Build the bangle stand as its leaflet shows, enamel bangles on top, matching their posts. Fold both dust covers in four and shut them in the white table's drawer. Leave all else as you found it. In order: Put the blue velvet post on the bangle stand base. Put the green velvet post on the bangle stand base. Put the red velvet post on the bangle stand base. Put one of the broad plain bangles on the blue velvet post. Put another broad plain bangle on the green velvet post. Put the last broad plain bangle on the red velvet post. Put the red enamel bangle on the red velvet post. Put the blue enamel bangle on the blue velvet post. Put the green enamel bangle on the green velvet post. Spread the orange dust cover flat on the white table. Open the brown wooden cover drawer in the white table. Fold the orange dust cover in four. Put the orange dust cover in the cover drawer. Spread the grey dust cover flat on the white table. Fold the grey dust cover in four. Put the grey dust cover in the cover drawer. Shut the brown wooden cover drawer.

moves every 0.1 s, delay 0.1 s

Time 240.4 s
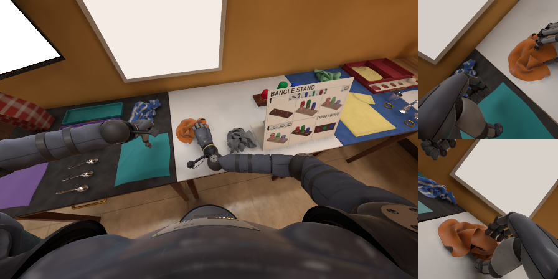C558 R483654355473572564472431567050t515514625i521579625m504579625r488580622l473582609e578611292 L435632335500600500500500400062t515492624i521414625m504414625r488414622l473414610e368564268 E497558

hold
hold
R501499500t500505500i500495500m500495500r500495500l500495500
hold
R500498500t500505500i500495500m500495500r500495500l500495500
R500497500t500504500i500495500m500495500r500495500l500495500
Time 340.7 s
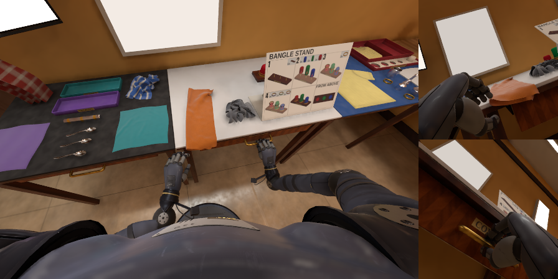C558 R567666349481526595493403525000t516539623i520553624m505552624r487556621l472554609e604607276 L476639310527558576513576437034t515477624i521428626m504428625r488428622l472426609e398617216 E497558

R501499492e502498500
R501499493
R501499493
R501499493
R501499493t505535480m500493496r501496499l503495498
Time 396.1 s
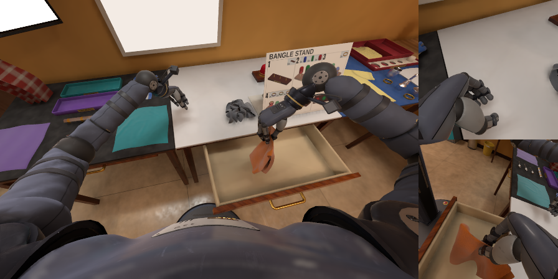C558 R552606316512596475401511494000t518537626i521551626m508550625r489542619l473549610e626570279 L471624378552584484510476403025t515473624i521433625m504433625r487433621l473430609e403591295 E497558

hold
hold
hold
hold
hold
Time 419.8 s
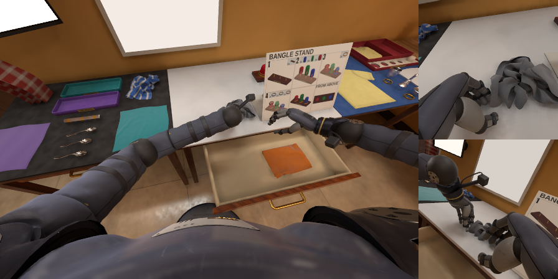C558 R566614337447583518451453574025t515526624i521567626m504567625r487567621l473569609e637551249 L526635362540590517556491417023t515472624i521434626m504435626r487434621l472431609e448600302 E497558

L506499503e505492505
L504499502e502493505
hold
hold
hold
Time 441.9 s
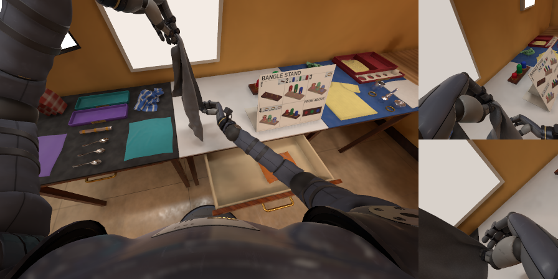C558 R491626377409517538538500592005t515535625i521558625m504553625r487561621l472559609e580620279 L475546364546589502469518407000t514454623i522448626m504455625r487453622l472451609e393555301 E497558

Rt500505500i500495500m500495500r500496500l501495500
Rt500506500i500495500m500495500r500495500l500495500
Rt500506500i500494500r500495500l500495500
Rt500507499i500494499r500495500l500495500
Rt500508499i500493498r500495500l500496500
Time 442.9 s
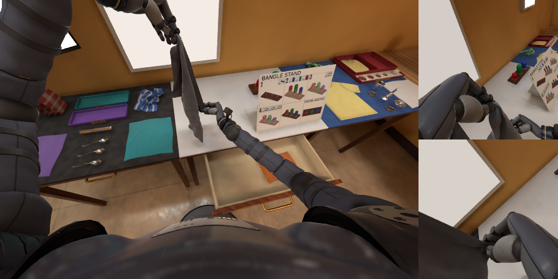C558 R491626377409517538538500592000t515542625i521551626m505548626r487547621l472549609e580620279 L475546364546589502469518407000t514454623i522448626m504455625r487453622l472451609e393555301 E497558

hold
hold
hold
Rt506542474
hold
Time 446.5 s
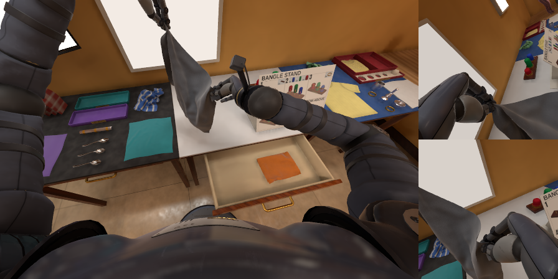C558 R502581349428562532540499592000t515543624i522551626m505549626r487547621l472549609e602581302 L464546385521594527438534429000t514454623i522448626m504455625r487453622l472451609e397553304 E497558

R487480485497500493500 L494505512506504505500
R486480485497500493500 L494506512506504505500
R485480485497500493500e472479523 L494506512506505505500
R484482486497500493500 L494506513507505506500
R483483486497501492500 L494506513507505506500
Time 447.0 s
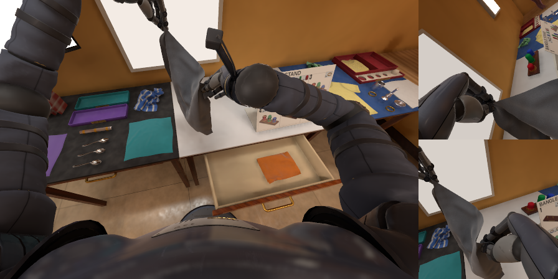C558 R495570341437573528540499592000t515543624i522552626m505549626r487547621l472549609e587571315 L461550392515592536429535439000t514454623i522448626m504455625r487453622l472451609e399554305 E497558

R482484486497500492500e468471518 L495507513507506506500
R481486488497500493500e474466515 L495507512508506506500
R480487488497500493500e472463512 L495508512508506506500e501502500
R478488488497500493500e471462509 L495509512508506506500
R476489488497500493500e470460506 L495509513508505506500e500502499
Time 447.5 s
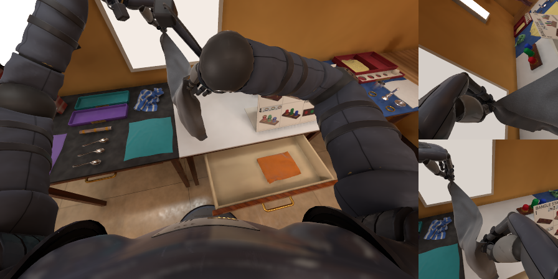C558 R484563333448582524540498592000t515543624i522552626m505549626r487547621l472549609e570552323 L458554400509587548419534453000t514453623i522448626m504455625r487453622l472451609e400556306 E497558

R476490489497500493500e471459502 L495510512508505506500e503505502
R477491490498500493500e472462499 L495509511507505506500
R480493491498500494500e476468497 L496508510506504505500
R485495494498500496500e483477497 L498505507505503504500
R490497496499500498500e489485497 L499504504503502503500
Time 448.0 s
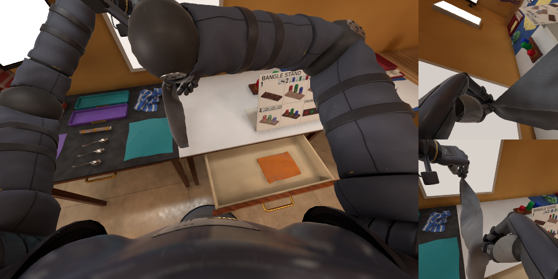C558 R473559328459589521540497591000t515544624i522552626m505549626r487547621l472549609e556534322 L455558406505581558412531464000t514453623i522448626m504455625r487453622l472451609e402558306 E497558

R495498498 L500502502
L501501501
L501500500500501500500
L500500500
L499500500500500500500
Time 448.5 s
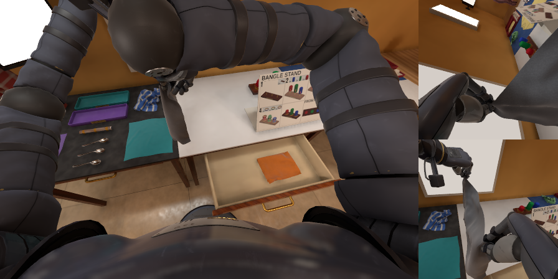C558 R472558328459589521540497591000t515544624i522552626m505549626r487547621l472549609e555532322 L455559407505581559411530466000t514453623i522448626m504455625r487453622l472451609e402558307 E497558

hold
hold
hold
hold
hold
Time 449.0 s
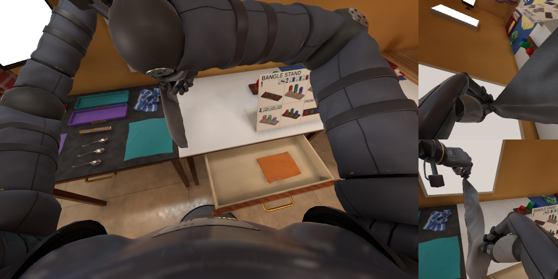C558 R472558328459589521540497591000t515544624i522552626m505549626r487547621l472549609e555532322 L455559407505581559411530466000t514453623i522448626m504455625r487453622l472451609e402558307 E497558

hold
hold
hold
hold
hold
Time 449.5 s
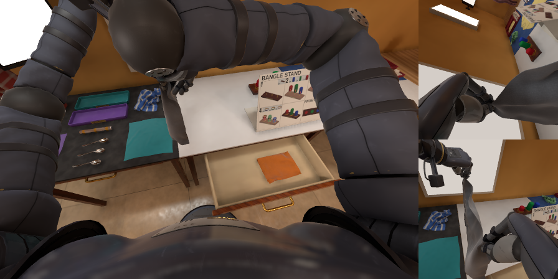C558 R472558328459589521540497591000t515544624i522552626m505549626r487547621l472549609e555532322 L455559407505581559411530466000t514453623i522448626m504455625r487453622l472451609e402558307 E497558

hold
hold
hold
hold
hold
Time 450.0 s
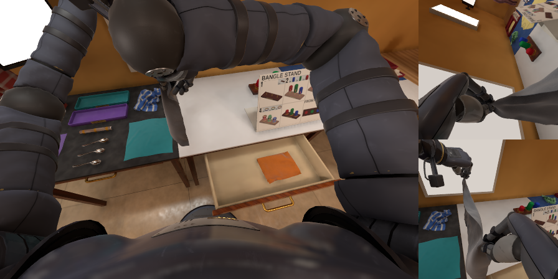C558 R472558328459589521540497591000t515544624i522552626m505549626r487547621l472549609e555532322 L455559407505581559411530466000t514453623i522448626m504455625r487453622l472451609e402558307 E497558

hold
hold
hold
hold
hold
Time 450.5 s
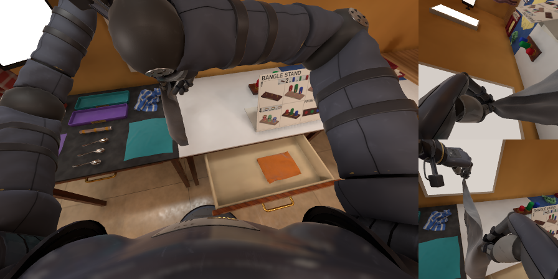C558 R472558328459589521540497591000t515544624i522552626m505549626r487547621l472549609e555532322 L455559407505581559411530466000t514453623i522448626m504455625r487453622l472451609e402558307 E497558

hold
hold
R501501499499501499500e501497500 L501499502
R501502499e501491498 L500499505
R501503499499501499500e502491498 L500500507
R502504499498502499500e501492498 L500500508
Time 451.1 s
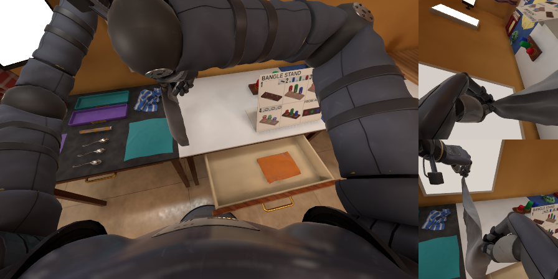C558 R472560328460590520541498591000t515544624i522552626m505549626r487547621l472549609e555529321 L455559409505581559411530466000t514453623i522448626m504455625r487453622l472451609e404558308 E497558

R502502500e502492498 L500499507
R501502500499501500500e502493498 L500499505
R501501499
hold
hold
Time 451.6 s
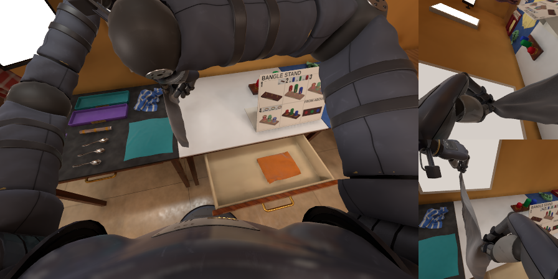C558 R473560328461590520543499590000t515544624i522552626m505549626r487547621l472549609e556527320 L455559411505581559411530466000t514453623i522448626m504455625r487453622l472451609e406557309 E497558

hold
hold
R500502500 L500502500
R500508500e500507500 L500508500e500508500
R500514500e500514500 L500514500e500515500
R500520500e500519500 L500520500e500520500
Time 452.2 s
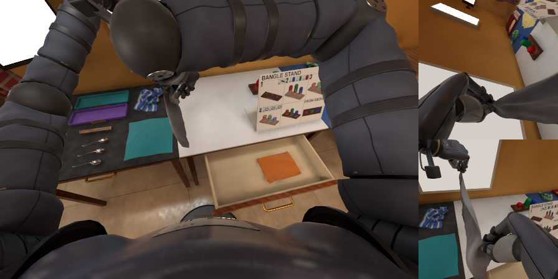C558 R473561328461590520543499590000t515544624i522552626m505549626r487547621l472549609e556528321 L455559411505581559411530466000t514453623i522448626m504455625r487453622l472451609e406558309 E497558

R500524500e500522501 L500524500e500523500
R500523500e500521501 L500523500e500521500
R500518500e500518500 L500518500e500517500
R500517499e500518500 L500517499e500517500
R500517499e500518500 L500517499e500518500
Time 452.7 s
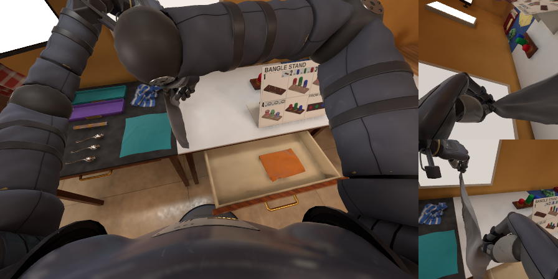C558 R473563328461590520543499590000t515544624i522552626m505549626r487547621l472549609e556529321 L455561411505581559411530466000t514453623i522448626m504455625r487453622l472451609e406559309 E497558

R500518500e500518500 L501518500e500518500
R500517500e500518500 L500517500e500518500
R500518500e500518500 L500518500e500518500
R500518500e500518500 L501518500e500518500
R500519500e500519500 L500518500e500519500
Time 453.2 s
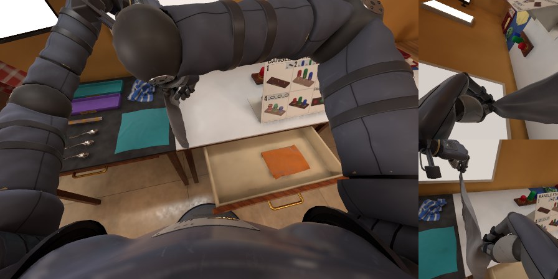C558 R472563328461590520543499590000t515544624i522552626m505549626r487547621l472549609e556529321 L455561411505581559411530466000t514453623i522448626m504455625r487453622l472451609e406559309 E497558

R500519500e500519500 L500519500e500520500
R501519500e500519500 L500519500e500520500
R501517500e500518500 L500517500e500518500
R500512499e500515499 L501512499e501514501
R500505499e500508499 L501505499
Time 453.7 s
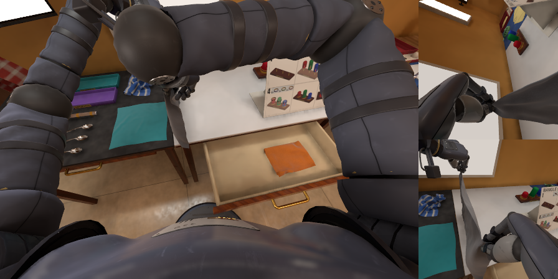C558 R473562328461590520543499590000t515544624i522552626m505549626r487547621l472549609e556528321 L455560411505581559411530466000t514453623i522448626m504455625r487453622l472451609e406558309 E497558

hold
L500499500
hold
hold
hold
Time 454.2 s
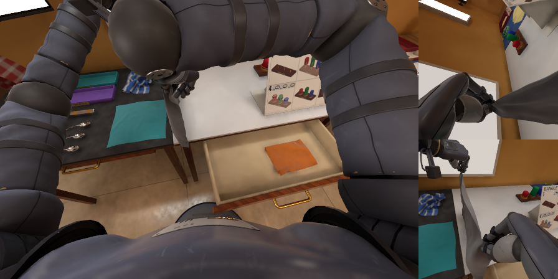C558 R473561327461590520543499590000t515544624i522552626m505549626r487547621l472549609e556527321 L455559411505581559411530466000t514453623i522448626m504455625r487453622l472451609e406557309 E497558

hold
hold
hold
R503504502500500499500e502498499 L502504502
R505508504499501498500e505495498 L505508504501500501500
R509511506498501497500e508492497 L509512505501500502500
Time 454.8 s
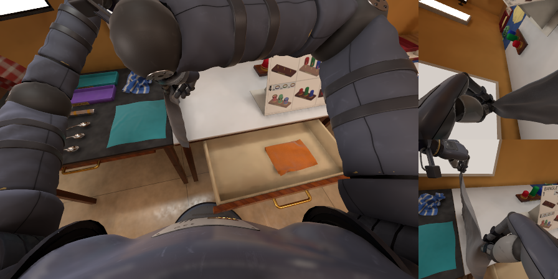C558 R473562328462590520543499590000t515544624i522552626m505549626r487547621l472549609e557525320 L455560412505581559411530466000t514453623i522448626m504455625r487453622l472451609e407558309 E497558

R511513507498501496500e510489496 L512515506501500502500
R513513505e512490496 L515516505
R515513504e515497498 L515515503
R516513504 L515513503
R516514503 L516513503
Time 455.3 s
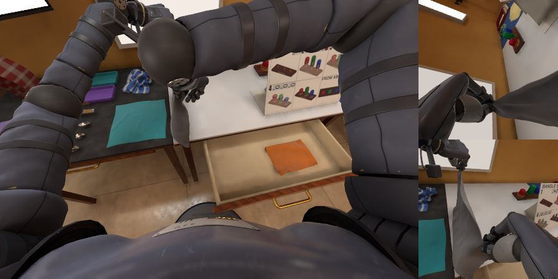C558 R480569331465592518544499590000t515544624i522552626m505549626r487547621l472549609e564523319 L462568415503580560410529466000t514453623i522448626m504455625r487453622l472451609e411561311 E497558

R516513503 L516514504
R516512504 L516514504
R515513503 L516513503
R515513503 L516513503
R516513503499501499500 L515513503t507463476
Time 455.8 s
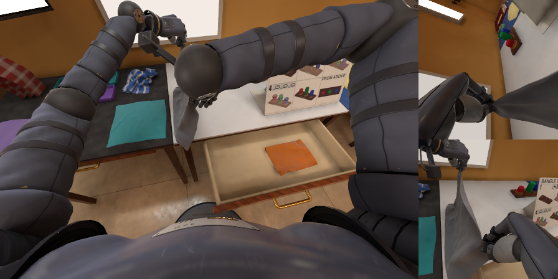C558 R489576333465592518544499590000t515544624i522552626m505549626r487547621l472549609e573528319 L471575417503580560410529466000t514453623i522448626m504455625r487453622l472451609e417564313 E497558

R515513503499500498500 L515514503
R514514503499500497500 L515515503
R514514503499500497500e511504498 L514515502
R514514503499500497500e511504498 L514514502
R514514503499500497500e512505498 L515514503
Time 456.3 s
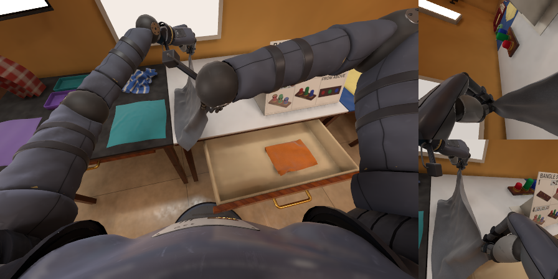C558 R497584335469594517544499590000t515544624i522552626m505549626r487547621l472549609e580532318 L479584418503580560410529466000t514453623i522448626m504455625r487453622l472451609e423567314 E497558

R514514503498500498500 L515515503
R514514503498500498500 L514515503
R514515503499500497500 L514515503
R513515503499500497500 L514514502
R512513502499500498500 L512514502
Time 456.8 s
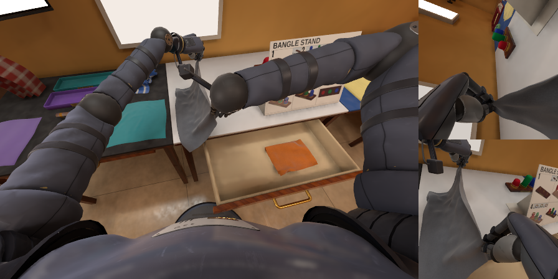C558 R505592336474595514544499590000t515544624i522552626m505549626r487547621l472549609e586536317 L488592420503580560410529466000t514453623i522448626m504455625r487453622l472451609e430570315 E497558

R511512502499500498500 L511512502
R508509502499500498500 L508510501
R505506501 L505506501
R502503500 L502502501
L501500500
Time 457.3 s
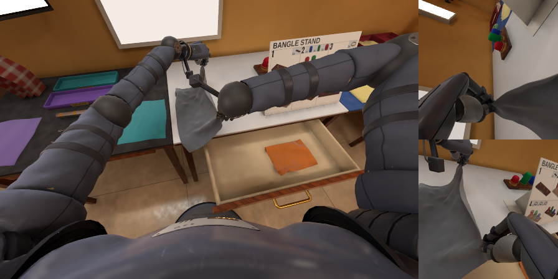C558 R510598337476596512544499590000t515544624i522552626m505549626r487547621l472549609e589538316 L492597421503580560410529466000t514453623i522448626m504455625r487453622l472451609e435571315 E497558

hold
hold
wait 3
R502499501 L502497500500499500500
R504498501499501499500 L504495501
R506497502 L508493502501498500500
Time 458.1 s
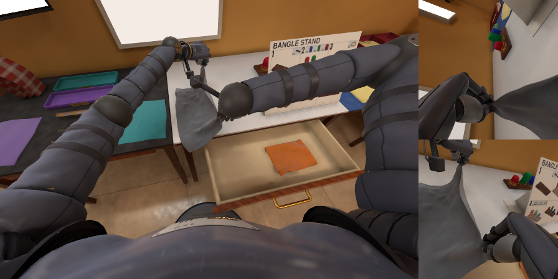C558 R511598338477596512544499590000t515544624i522552626m505549626r487547621l472549609e590538315 L493597421502580560411529465000t514453623i522448626m504455625r487453622l472451609e436570315 E497558

R507496503499501499500e505495497 L509492503501497500500
R508496502499501499500e505494496 L509490503501498500500
R508496502499501499500 L509490503501498500500
R507496503499501499500 L509490503501497500500
R507496503499501499500 L509490503501497499500
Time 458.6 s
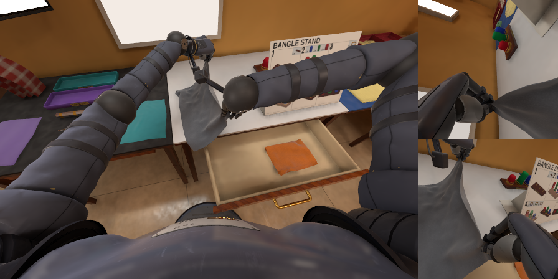C558 R515595339478597511546500589000t515544624i522552626m505549626r487547621l472549609e593536313 L498592423500579561412529462000t514453623i522448626m504455625r487453622l472451609e440567316 E497558

R507497502 L509492502501498499500
R506497502500501499500 L508493502501498500500
R504498502 L505494502
R502499501499501499500 L503496501500499500500
R501499500 L502498500
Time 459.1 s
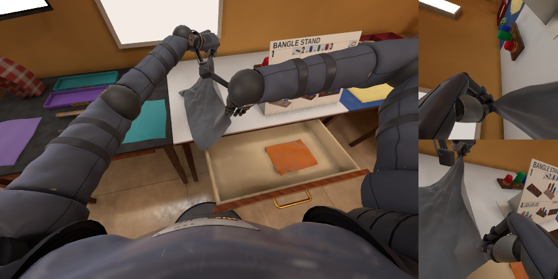C558 R518594340480597511547500588000t515544624i522552626m505549626r487547621l472549609e595535312 L501588424498578562414530459000t514453623i522448626m504455625r487453622l472451609e444564317 E497558

hold
hold
R500500500
hold
hold
